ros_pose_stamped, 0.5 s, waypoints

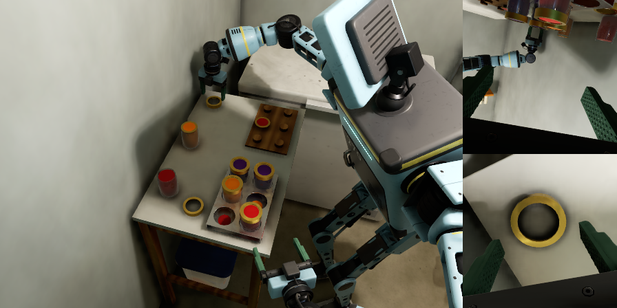R 446 -630 57, 0 -1 -100, -77 63 -1, 86. L 443 198 194, 2 -98 -20, 100 2 0, 100. Base. Camera 666 602 1054, -16 -65 -74, -97 23 1
right_pose: {position: {x: 0.4459, y: -0.6303, z: 0.0569}, orientation: {x: 0.428, y: -0.904, z: 0.005, w: 0.001}}
right_gripper: {position: 0.0860}
left_pose: {position: {x: 0.4425, y: 0.1983, z: 0.1939}, orientation: {x: 0.543, y: 0.553, z: -0.442, w: 0.452}}
left_gripper: {position: 0.1003}
base: {forward: 0.0000, left: 0.0000, turn_left: 0.000}

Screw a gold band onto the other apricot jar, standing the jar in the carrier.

right_pose: {position: {x: 0.4433, y: -0.6343, z: 0.0441}, orientation: {x: 0.443, y: -0.897, z: 0.006, w: 0.003}}
left_pose: {position: {x: 0.4427, y: 0.1987, z: 0.1940}, orientation: {x: 0.543, y: 0.553, z: -0.443, w: 0.452}}
